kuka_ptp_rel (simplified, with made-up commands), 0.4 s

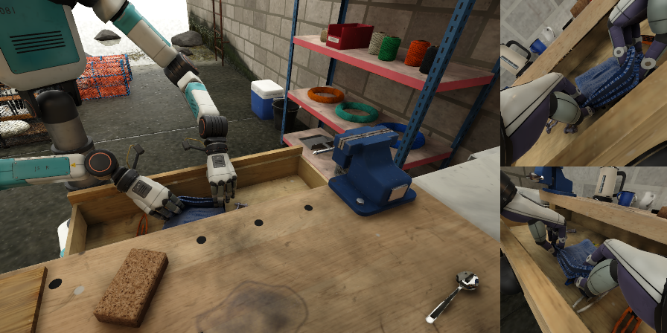R joints 16 24 -58 96 -18 -42 93, 463 25 44, 23 48 -85, 97 -15 18, 4, tips 15 36 123, 21 55 121, 4 54 124, -12 45 117, -28 50 106. L joints 27 34 -49 82 56 -31 -18, 536 110 38, 15 -14 -98, -72 66 -20, 2, tips 21 -41 124, 22 -60 122, 9 -57 125, -13 -49 119, -28 -51 106. Torso joints 475. Camera 915 -318 566, -44 69 -58, 84 55 2

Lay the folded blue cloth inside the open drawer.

R: GRIP(35.8)
R: SET_thumb({thumb_x -5.9, thumb_y -56.3, thumb_z 22.3})
R: SET_index({index_x 1.3, index_y 40.8, index_z 11.8})
R: SET_middle({middle_x -1.4, middle_y 34.1, middle_z 5.9})
R: SET_ring({ring_x -0.7, ring_y 30.9, ring_z 2.6})
R: SET_little({little_x -0.4, little_y 26.1, little_z 1.7})
L: GRIP(0.0)
